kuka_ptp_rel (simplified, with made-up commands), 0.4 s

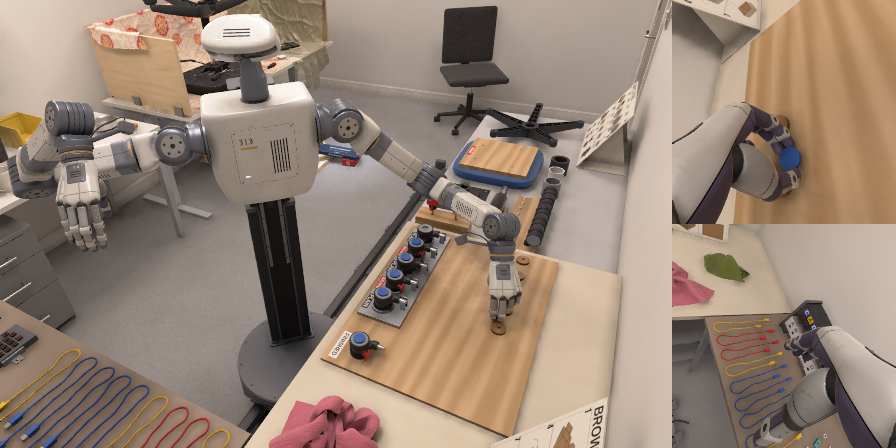R joints 26 86 18 130 91 -98 39, 379 -365 416, 0 0 -100, 100 0 0, 96, tips 15 -12 123, 21 106 124, 4 106 125, -13 107 122, -28 104 102. L joints 0 47 12 87 63 -65 -38, 493 509 26, 1 9 -100, -92 39 3, 24, tips 15 -28 124, 24 -67 126, 6 -66 125, -10 -40 63, -21 -40 57. Torso joints 729. Base. Camera 1268 -71 959, -80 17 -58, 25 97 -5

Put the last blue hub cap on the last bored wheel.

R: PTP_REL {A1 0.02, A2 -0.28, A3 0.19, A4 0.03, A5 -0.08, A6 -0.31, A7 -0.04}
L: PTP_REL {A1 -0.39, A2 3.35, A3 2.42, A4 5.11, A5 2.55, A6 -5.09, A7 3.54}
L: GRIP(8.7)
L: SET_ring({ring_x 0.1, ring_y 0.2, ring_z -4.3})
L: SET_little({little_x 0.0, little_y -1.1, little_z -2.7})
